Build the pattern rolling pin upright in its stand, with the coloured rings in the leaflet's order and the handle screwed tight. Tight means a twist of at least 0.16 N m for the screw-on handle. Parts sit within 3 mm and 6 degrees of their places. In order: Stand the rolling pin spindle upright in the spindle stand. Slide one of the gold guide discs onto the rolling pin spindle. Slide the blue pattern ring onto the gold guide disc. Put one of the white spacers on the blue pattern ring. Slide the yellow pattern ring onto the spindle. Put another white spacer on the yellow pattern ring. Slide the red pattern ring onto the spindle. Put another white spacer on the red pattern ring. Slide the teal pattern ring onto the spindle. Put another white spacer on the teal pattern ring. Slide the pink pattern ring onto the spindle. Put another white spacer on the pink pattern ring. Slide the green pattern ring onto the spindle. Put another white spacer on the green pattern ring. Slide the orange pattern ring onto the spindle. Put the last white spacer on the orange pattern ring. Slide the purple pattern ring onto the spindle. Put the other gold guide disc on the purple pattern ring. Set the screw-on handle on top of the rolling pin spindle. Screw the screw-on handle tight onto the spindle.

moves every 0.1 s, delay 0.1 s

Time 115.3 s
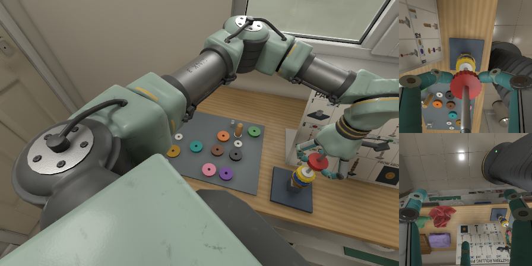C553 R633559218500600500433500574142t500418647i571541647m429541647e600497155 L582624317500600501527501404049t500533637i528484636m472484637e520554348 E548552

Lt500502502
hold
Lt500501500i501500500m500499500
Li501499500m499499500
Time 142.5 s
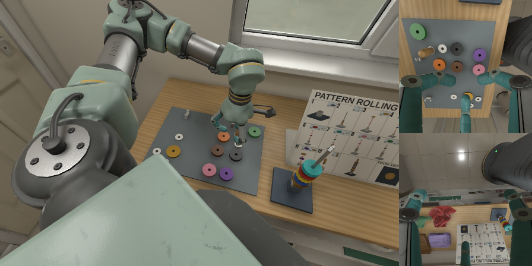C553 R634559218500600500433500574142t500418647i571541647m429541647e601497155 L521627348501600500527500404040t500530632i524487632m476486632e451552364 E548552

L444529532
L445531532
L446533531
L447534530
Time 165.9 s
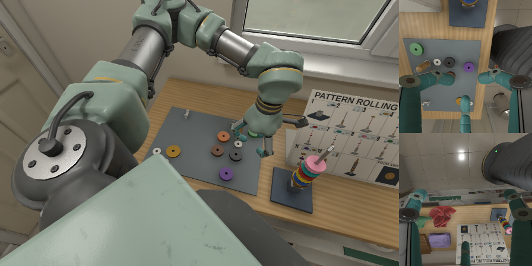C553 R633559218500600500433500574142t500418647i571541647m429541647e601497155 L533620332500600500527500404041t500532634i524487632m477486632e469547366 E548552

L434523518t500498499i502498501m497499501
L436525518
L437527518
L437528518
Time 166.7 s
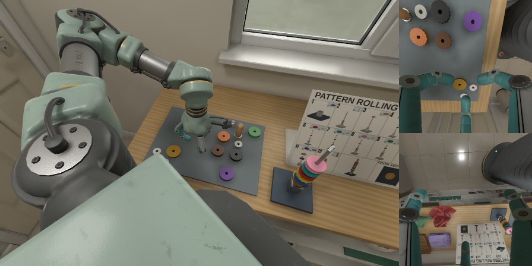C553 R634559218500600500433500574142t500418647i571541647m429541647e601497155 L492638345500600500527500404043t500530633i525485632m474486633e424555355 E548552

L438529518
L438530518
L440531517
L443533516
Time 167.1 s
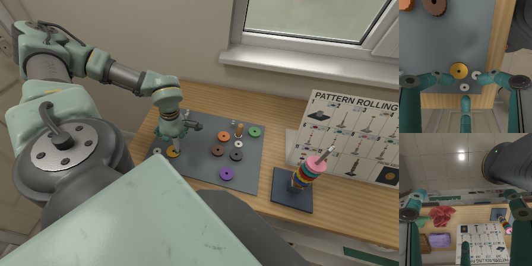C553 R634559218500600500433500574142t500418647i571541647m429541647e601497155 L472648351500600500527500404043t500530633i525485632m474486633e408556345 E548552

L452533513
L462533510
L476528507
L486522504
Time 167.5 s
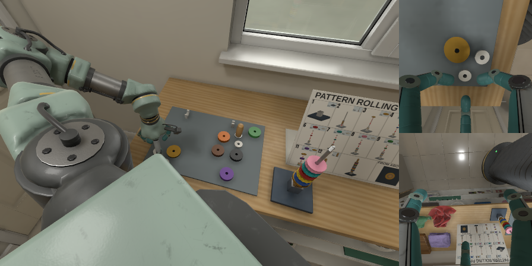C553 R634559218500600500433500574142t500418647i571541647m429541647e602497155 L456659355500600500527500404043t500530633i525485632m474486633e404556341 E548552

L494513501
hold
hold
hold
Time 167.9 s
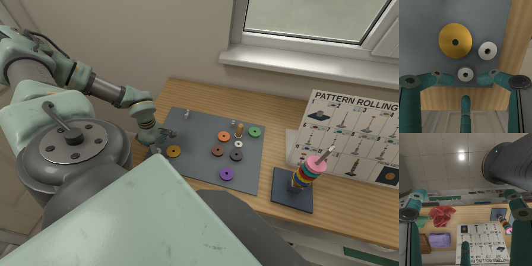C553 R634559218500600500433500574142t500418647i571541647m429541647e601497155 L454664356500600500527500404043t500530633i525485632m474486633e405556342 E548552

hold
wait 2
L501499499
hold
hold
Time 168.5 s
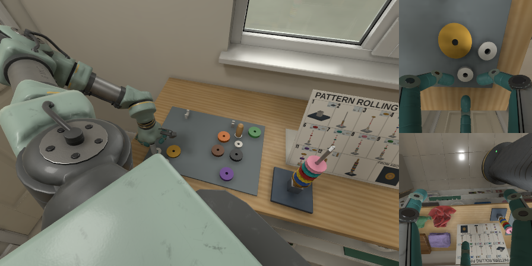C553 R634559218500600500433500574142t500418647i571541647m429541647e601497155 L454664356500600500527500404043t500530633i525485632m474486633e405556342 E548552

hold
L500507498
L500515498500500499500t500499500m501500500
L500520498t500496499i497502499m504502499
L500520499t500497500i498502500m503501500
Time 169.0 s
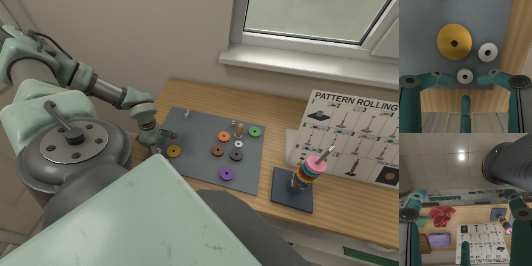C553 R634559218500600500433500574142t500418647i571541647m429541647e602497155 L454667356500600500527500404042t500529633i525485632m475486633e408557344 E548552

L500516499t500498499i498501499m502501499
L500512499t500497499i496503498m504502498
Lt500501500i499500500m501501500
Lt500499499i497502499m503502499
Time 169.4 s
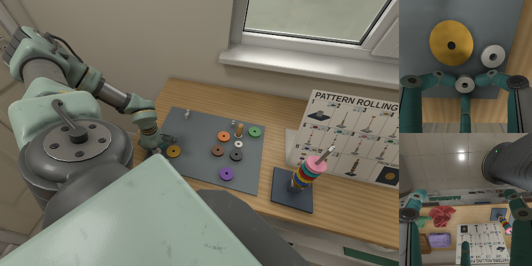C553 R634559218500600500433500574142t500418647i571541647m429541647e601497155 L454673356501600500527500404034t500525632i522487631m479488631e411559346 E548552

Lt500501501i501499502m499499502
Lt500497501i498501501m502501501
Lt500496501i497502501m503502501
Lt500495500
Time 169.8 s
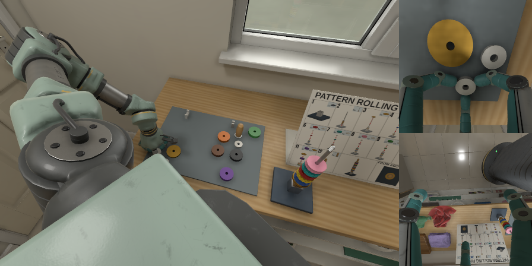C553 R634559218500600500433500574142t500418647i571541647m429541647e601497155 L454673356501600500527500404032t500525632i521488632m480488632e411559347 E548552

Lt500501500i499501500m501501500
Lt500499499i498501499m502501499
Lt500497498i495503497m505503497
Lt500494497i493504496m507504496
hold
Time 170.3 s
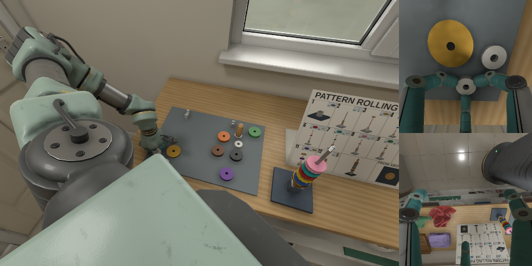C553 R634559218500600500433500574142t500418647i571541647m429541647e601497155 L454673356501600500527500404028t500523632i519489632m482490632e411559347 E548552

hold
L500492499t500496498
L501484499
L507472497500501500500
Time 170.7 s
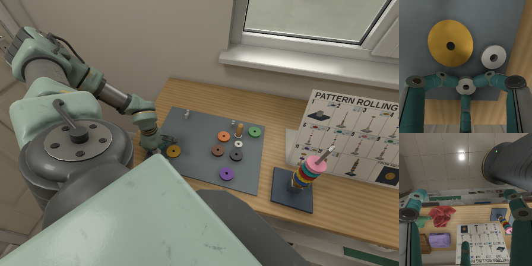C553 R634559218500600500433500574142t500418647i571541647m429541647e601497155 L455672356501600500527500404028t500523632i519489632m482490632e410559346 E548552

L515464494500503500500
L530459490500505500500
L544459486500507500500
L555460483500509501500
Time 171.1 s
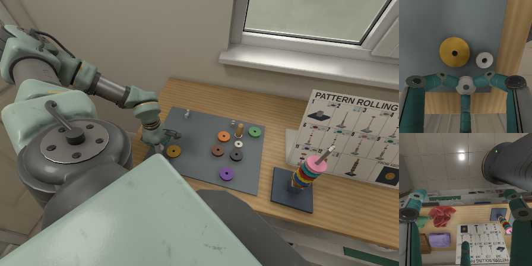C553 R634559218500600500433500574142t500418647i571541647m429541647e602497155 L463660353501600500523500403028t500523632i519489632m482490632e408557344 E548552

L560460482500510501500
L561460481500510500500
L560460481500510500500
L559461480500510500500
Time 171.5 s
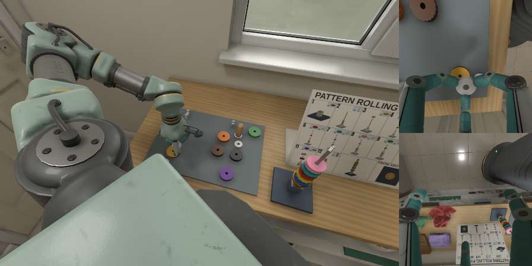C553 R634559218500600500433500574142t500418647i571541647m429541647e601497155 L480648348500600500513500401028t500523632i519489632m482490632e415558350 E548552

L559461481500510500500
L560461481500510500500
L560460481500509500500
L561460481500509500500
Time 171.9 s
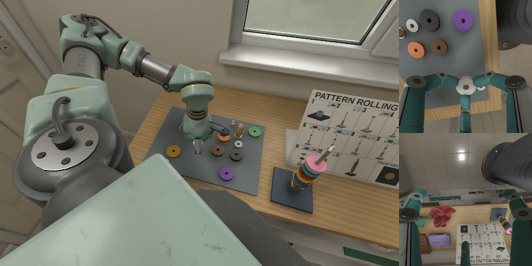C553 R634559218500600500433500574142t500418647i571541647m429541647e601497155 L500636343500600500501500400028t500523632i519489632m482490632e432557359 E548552

L560460481500509500500
Re501500503 L560461481499510500500e571479511
L560461481499510500500
L560460481500510500500
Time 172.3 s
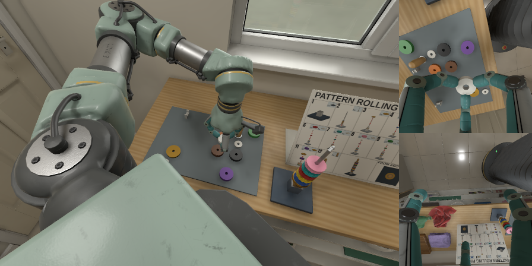C553 R634559218500600500433500574142t500418647i571541647m429541647e601497155 L522621336500600500489500401028t500523632i519489632m482490632e460550365 E548552

L560460481500510500500
L560461481500510500500
L561463481500510500500
L561466481500511500500
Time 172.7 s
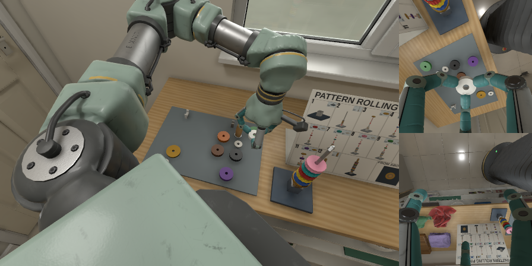C553 R634559218500600500433500574142t500418647i571541647m429541647e601497155 L543609330499600500478500402028t500523632i519489632m482490632e482542364 E548552

L562469481500510499500
L560475481500508499500
L558480482500505499500
L555486483
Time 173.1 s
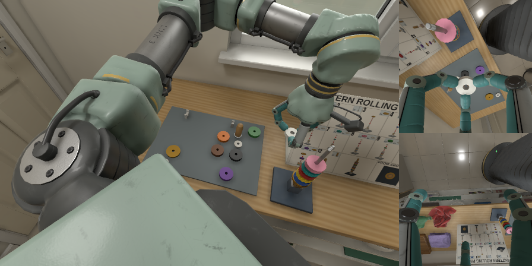C553 R633559218500600500433500574142t500418647i571541647m429541647e600497155 L563600324499600500468500405028t500523632i519489632m482490632e501535357 E548552

L551490484
L541494487
L529497491i495505497m505504497
L516498495
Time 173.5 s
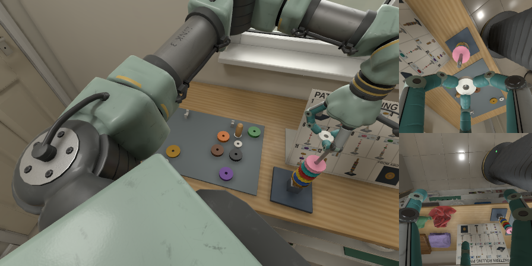C553 R633559218500600500433500574142t500418647i571541647m429541647e600497155 L578598320499600500468500405028t500523632i519489632m482490632e514534349 E548552

hold
hold
hold
hold
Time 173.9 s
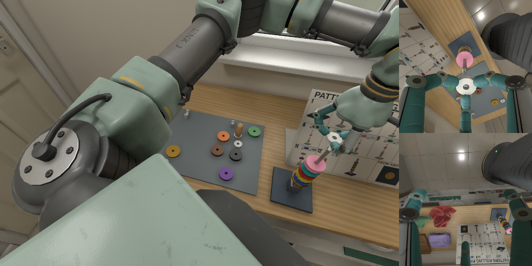C553 R633559218500600500433500574142t500418647i571541647m429541647e600497155 L580598319500600500468500405028t500523632i519490632m482490632e516534348 E548552

hold
hold
hold
L497499501
hold
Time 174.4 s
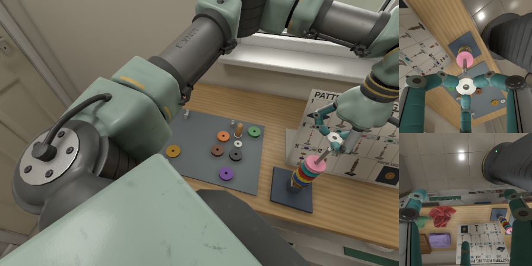C553 R633559218500600500433500574142t500418647i571541647m429541647e600497155 L580598319500600500468500405028t500523632i519490632m482490632e516534348 E548552

hold
hold
L498499500
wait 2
L502502497
L505506495
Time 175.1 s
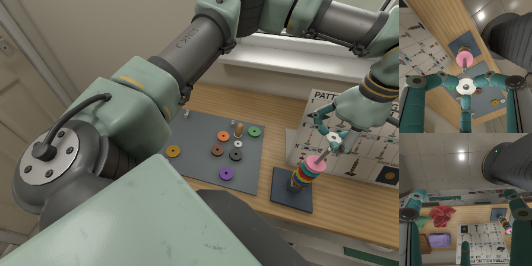C553 R633559218500600500433500574142t500418647i571541647m429541647e600497155 L580598319500600500468500405028t500523632i519490632m482490632e516534349 E548552

L507512494
L505516496
L502518498
L499520499
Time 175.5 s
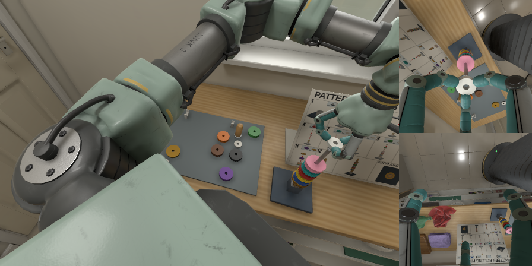C553 R633559218500600500433500574142t500418647i571541647m429541647e600497155 L582603318500600500468500405028t500523632i519490632m482490632e519537347 E548552

L498523500
L497528500
L498537500
L498543499
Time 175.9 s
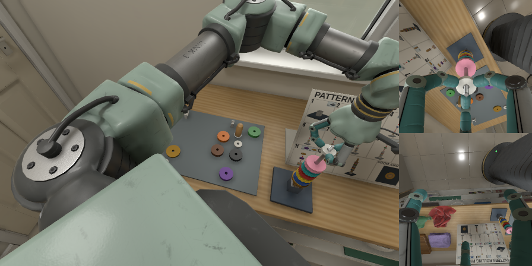C553 R633559218500600500433500574142t500418647i571541647m429541647e600497155 L582612318500600500468500405028t500523632i519490632m482490632e519543348 E548552

L499540499e505532499
L498531500t500496498i496502497m503503498
L498517500t500499499i498501499m501501499
Lt500501500i501500500m499500500
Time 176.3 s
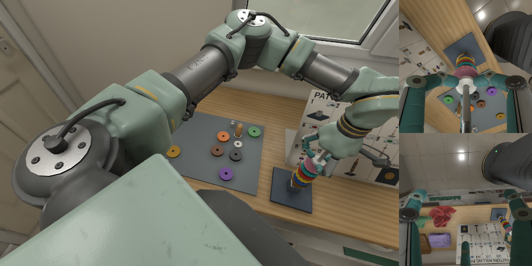C553 R633559218500600500433500574142t500418647i571541647m429541647e600497155 L582624317500600500468500405028t500523632i519489632m481490632e520552348 E548552

L498501500t500502500i502499500m498499500
Lt500503500i503499500m497498500
Lt500503500i503499500
Lt500502500i502499500m498498500
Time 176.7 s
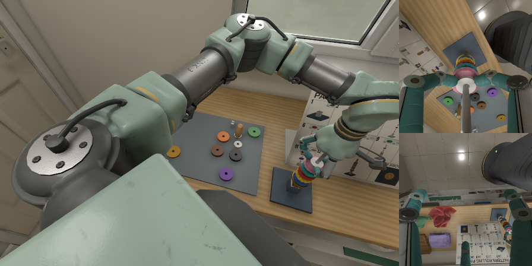C553 R633559218500600500433500574142t500418647i571541647m429541647e600497155 L582625318500600500468500405033t500526632i521489632m479489632e520553348 E548552

Lm498499500
Li501499500m499499500
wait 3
L498493502t500506502i507495504m492495504
L497488505t500509507i510493509m489494509
L493483515t500509508m490494508
